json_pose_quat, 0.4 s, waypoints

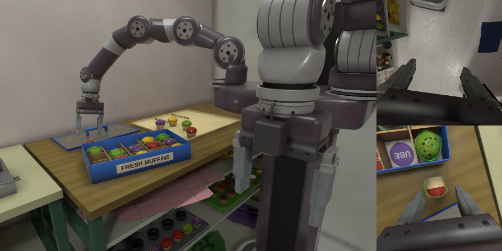R 406 -600 82, 22 13 -97, 95 -25 19, 66. L 466 174 173, 0 0 -100, 0 100 0, 94. Base. Camera 747 283 358, -68 -67 -28, -70 72 -2
{"right": {"position": [0.406, -0.600, 0.082], "rotation": [0.019, 0.782, 0.610, 0.128], "gripper": 0.066}, "left": {"position": [0.466, 0.174, 0.173], "rotation": [0.001, 0.000, -1.000, -0.001], "gripper": 0.094}, "base": [0.000, 0.000, 0.000]}

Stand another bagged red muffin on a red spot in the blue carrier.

{"right": {"position": [0.406, -0.601, 0.027], "rotation": [0.021, 0.781, 0.611, 0.127]}, "left": {"position": [0.466, 0.175, 0.172]}}
